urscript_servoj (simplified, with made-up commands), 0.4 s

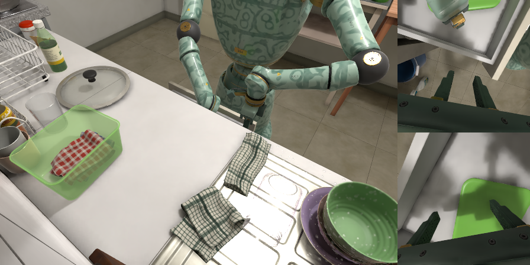R joints 69 -14 -96 36 -137 75 -11, 508 62 44, 0 1 -100, 74 -67 0, 100. L joints 77 47 -98 115 85 -88 14, 422 195 153, 0 0 -100, -100 -9 0, 39. Torso joints 194. Base. Camera 1052 389 810, -55 -37 -75, -58 82 2
right: servoj([1.1962, -0.2387, -1.6764, 0.6335, -2.3867, 1.3131, -0.1955])
right: rq_move(22)
left: servoj([1.3505, 0.8173, -1.7048, 2.0023, 1.4864, -1.5292, 0.2510])
left: rq_move(165)
set_torso([0.194])
set_base([0.000, 0.000, 0.0000])

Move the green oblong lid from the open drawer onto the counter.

right: servoj([1.2543, -0.0432, -1.7316, 0.9248, -2.3609, 1.3387, -0.3743])
right: rq_move(60)
left: servoj([1.3042, 0.6938, -1.7105, 1.9116, 1.4406, -1.5179, 0.3737])
set_base([0.000, 0.000, 0.0007])
